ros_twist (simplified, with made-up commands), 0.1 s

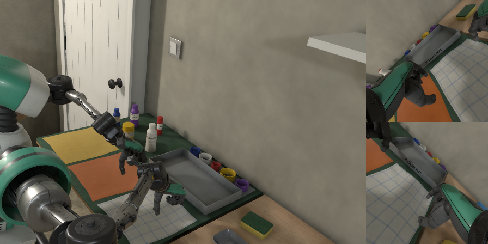R 434 -288 84, -1 3 -100, 99 15 -1, 37, tips 15 11 124, 15 83 125, 6 44 74, -10 40 66, -21 39 60. L 441 -78 105, -1 -3 -100, -99 14 1, 37, tips 15 -11 124, 15 -83 125, 6 -43 75, -10 -40 66, -21 -39 60. Base. Camera -171 -977 850, 61 66 -44, 77 -63 11

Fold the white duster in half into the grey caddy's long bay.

right_twist: {linear: {x: -0.007, y: -0.020, z: -0.065}, angular: {x: 0.00, y: 0.00, z: 0.00}}
right_gripper: {position: 0.037}
right_thumb: {thumb_x: 0.000, thumb_y: 0.000, thumb_z: 0.000}
right_index: {index_x: 0.000, index_y: 0.000, index_z: 0.000}
right_middle: {middle_x: 0.000, middle_y: 0.000, middle_z: 0.000}
right_ring: {ring_x: 0.000, ring_y: 0.000, ring_z: 0.000}
right_little: {little_x: 0.000, little_y: 0.000, little_z: 0.000}
left_twist: {linear: {x: -0.008, y: -0.080, z: -0.113}, angular: {x: 0.00, y: 0.02, z: -0.07}}
left_gripper: {position: 0.038}
left_thumb: {thumb_x: 0.000, thumb_y: 0.000, thumb_z: 0.000}
left_index: {index_x: 0.000, index_y: 0.000, index_z: 0.000}
left_middle: {middle_x: 0.000, middle_y: 0.000, middle_z: 0.000}
left_ring: {ring_x: 0.000, ring_y: 0.000, ring_z: 0.000}
left_little: {little_x: 0.000, little_y: 0.000, little_z: 0.000}
cmd_vel: {linear: {x: 0.000, y: 0.000}, angular: {z: 0.00}}
